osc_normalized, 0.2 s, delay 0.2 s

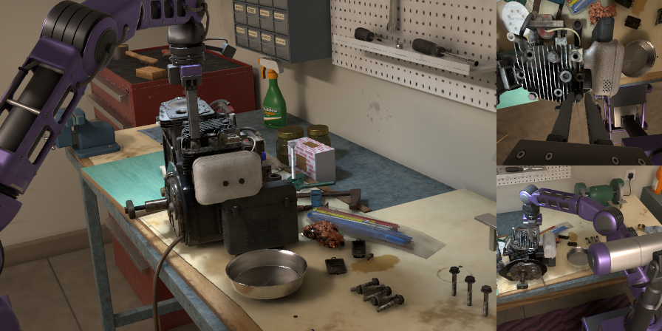R 504 360 251, -1 0 -100, -24 -97 0, 21. Camera 34 -1009 663, 37 87 -32, 91 -41 -7

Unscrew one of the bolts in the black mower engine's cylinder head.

[-0.001, -0.006, 0.000, -0.010, 0.006, -0.696, 0.48]
